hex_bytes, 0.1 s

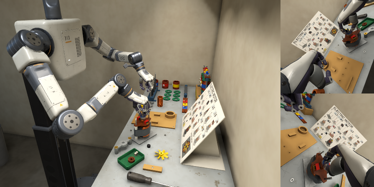R 6 501 900, 10 99 -2, 99 -10 3, 7, tips 14 38 122, 24 60 125, 7 59 124, -10 40 62, -21 40 56. L 31 464 1121, 1 100 0, -73 1 69, 10, tips 17 -29 106, 17 -65 108, 6 -44 74, -10 -40 66, -22 -39 59. Base. Camera 644, 0 39 92, 100 1 0

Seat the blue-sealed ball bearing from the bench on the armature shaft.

7F980080D86C860806FFF80080080080080080080080080080A8037F17FA8037F0800800800800800800E39800800800800800800800800800800800800800800800800800800
